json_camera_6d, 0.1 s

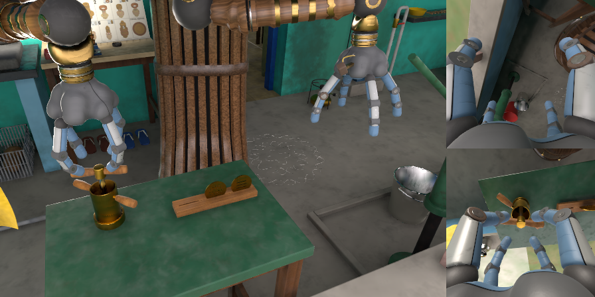R -273 19 751, -1 84 53, 86 28 -42, 70, tips 0 -45 179, 45 0 179, 0 45 179, -45 0 179. L 355 -93 933, 6 90 43, -100 7 -1, 195, tips 0 110 179, 110 0 179, 0 -110 179, -110 0 179. Base. Camera 609, 1 -84 -54
{"right": {"position": [-0.273, 0.019, 0.751], "rotation": [0.507, -0.457, 0.731, 0.862, 0.278, -0.424], "gripper": 0.070, "thumb": [0.000, -0.045, 0.179], "index": [0.045, 0.000, 0.179], "middle": [0.000, 0.045, 0.179], "ring": [-0.045, 0.000, 0.179]}, "left": {"position": [0.355, -0.093, 0.933], "rotation": [0.040, 0.430, -0.902, -0.997, 0.074, -0.009], "gripper": 0.195, "thumb": [0.000, 0.110, 0.179], "index": [0.110, 0.000, 0.179], "middle": [0.000, -0.110, 0.179], "ring": [-0.110, 0.000, 0.179]}, "base": [0.000, 0.000, 0.000]}

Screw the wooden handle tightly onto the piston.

{"right": {"position": [-0.273, 0.019, 0.751], "rotation": [0.091, -0.536, 0.839, 0.996, 0.054, -0.073], "gripper": 0.070, "thumb": [0.000, -0.045, 0.179], "index": [0.045, 0.000, 0.179], "middle": [-0.001, 0.045, 0.179], "ring": [-0.045, 0.000, 0.178]}, "left": {"position": [0.355, -0.093, 0.933], "rotation": [0.040, 0.430, -0.902, -0.997, 0.074, -0.009], "gripper": 0.195, "thumb": [0.000, 0.110, 0.179], "index": [0.110, 0.000, 0.179], "middle": [0.000, -0.110, 0.179], "ring": [-0.110, 0.000, 0.179]}, "base": [0.000, 0.000, 0.000]}
